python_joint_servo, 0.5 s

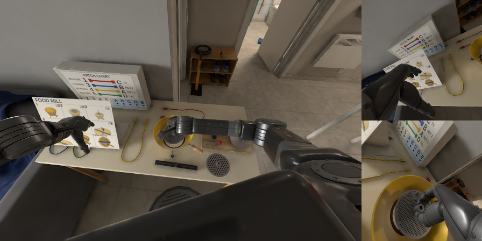R joints 42 34 -75 106 16 -70 65, 432 -81 840, 0 -1 -100, 99 17 -1, 15, tips 15 29 124, 23 60 125, 6 59 125, -10 42 59, -22 40 54. L joints 77 72 -86 136 47 -72 70, 385 255 1028, 0 0 -100, -100 0 0, 96, tips 15 12 123, 21 -106 124, 4 -106 125, -13 -107 122, -28 -104 102. Torso joints 385. Base. Head -16 54. Camera 62 -18 1467, 56 -16 -81, -27 -96 0
right.servo_j([0.737, 0.585, -1.303, 1.854, 0.284, -1.222, 1.127])
right.gripper.move(0.015)
right.move_thumb(0.015, 0.029, 0.124)
right.move_index(0.023, 0.060, 0.125)
right.move_middle(0.006, 0.059, 0.125)
right.move_ring(-0.010, 0.042, 0.059)
right.move_little(-0.022, 0.040, 0.054)
left.servo_j([1.343, 1.261, -1.493, 2.366, 0.817, -1.260, 1.220])
left.gripper.move(0.096)
left.move_thumb(0.015, 0.012, 0.123)
left.move_index(0.021, -0.106, 0.124)
left.move_middle(0.004, -0.106, 0.125)
left.move_ring(-0.013, -0.107, 0.122)
left.move_little(-0.028, -0.104, 0.102)
torso.move(0.385)
base.move(0.000, 0.000, 0.000)
head.move(-0.273, 0.947)

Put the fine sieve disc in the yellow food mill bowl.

right.servo_j([0.728, 0.585, -1.305, 1.843, 0.278, -1.196, 1.124])
right.gripper.move(0.001)
right.move_thumb(0.015, 0.034, 0.123)
right.move_index(0.023, 0.057, 0.124)
right.move_middle(0.006, 0.057, 0.125)
right.move_little(-0.021, 0.040, 0.054)
